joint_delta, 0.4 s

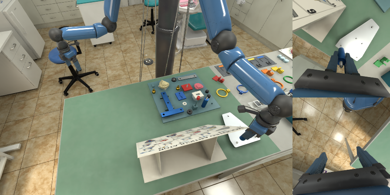R joints 24 15 88 0 -103 -24, 492 -396 141, 0 0 -100, 0 100 0, 94. L joints 55 39 46 0 -86 20, 405 687 127, -1 0 -100, -97 26 1, 24. Torso joints 845. Base. Camera 870 462 761, -51 -36 -79, -53 85 -4

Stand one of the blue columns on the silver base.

R500500499500500500500 L501513465504525511496 B500500500
